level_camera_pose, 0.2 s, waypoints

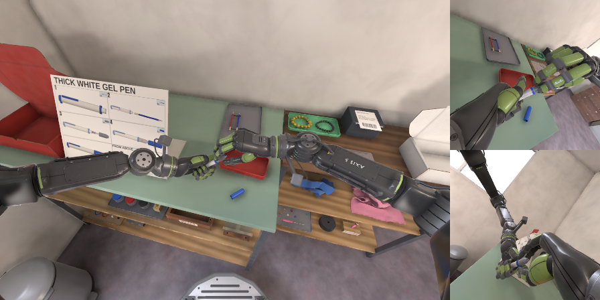R -6 420 332, -71 70 8, -70 -71 10, 19, tips 15 30 125, 24 64 125, 6 64 125, -10 40 66, -22 39 59. L -19 489 305, 79 40 -46, -38 -26 -89, 0, tips 54 -100 78, 23 -46 56, 5 -44 53, -13 -42 46, -29 -44 49. Base. Head 0 49. Camera 570, 0 76 66, 100 0 0
R498605333429570508430429510019t500500500i500500500m500500500r500500500l500500500 L495622326579540454462474411000t500500500i500500500m500500500r500500500l500500500 B500500500 E500500

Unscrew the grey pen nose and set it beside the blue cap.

R498605333429570508440433543019m501500500 Li500499499m500499500r500499499l500499500
